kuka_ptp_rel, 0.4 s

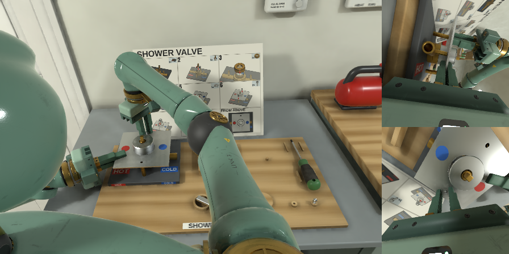R joints 92 -2 -66 48 112 -128 -141, 616 -26 91, 0 -2 -100, -78 62 -1, 17. L joints 52 45 -66 106 -19 12 -22, 528 33 77, 42 -91 0, 0 0 100, 4. Torso joints 266. Base. Camera -15 -179 599, 78 2 -62, -1 -100 -5

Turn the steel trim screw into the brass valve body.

R: PTP_REL {A1 0.08, A2 -0.21, A3 0.02, A4 -0.34, A5 -0.01, A6 -0.02, A7 -0.28}
R: GRIP(0.0)
L: GRIP(0.0)
